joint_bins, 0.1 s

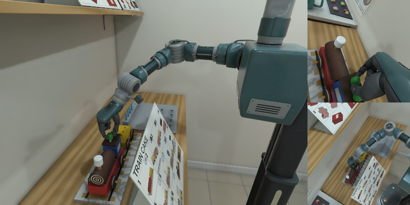R joints 88 15 -106 87 74 -38 25, 555 145 171, 0 1 -100, 56 83 0, 8, tips 15 30 124, 15 63 126, 6 44 68, -10 41 61, -22 40 55. Torso joints 792. Base. Camera 191 674 615, 29 -86 -43, -94 -33 3

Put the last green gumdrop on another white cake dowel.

127 128 128 128 127 128 129 0 128 128 128 128 128 128 128 128 128 128 128 128 128 128 128 128 128 128 128
